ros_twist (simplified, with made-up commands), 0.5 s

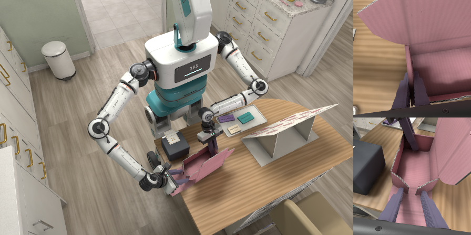R 452 -236 30, -3 71 -71, 100 4 0, 45. L 433 -20 19, 47 2 -88, 4 -100 0, 9. Base. Camera 834 -520 1183, -50 31 -81, 52 85 1

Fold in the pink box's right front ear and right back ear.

right_twist: {linear: {x: 0.001, y: 0.026, z: 0.000}, angular: {x: 0.02, y: -0.28, z: 0.00}}
right_gripper: {position: 0.032}
left_twist: {linear: {x: 0.000, y: 0.000, z: 0.000}, angular: {x: 0.00, y: 0.00, z: 0.00}}
left_gripper: {position: 0.006}
cmd_vel: {linear: {x: 0.000, y: 0.000}, angular: {z: 0.000}}
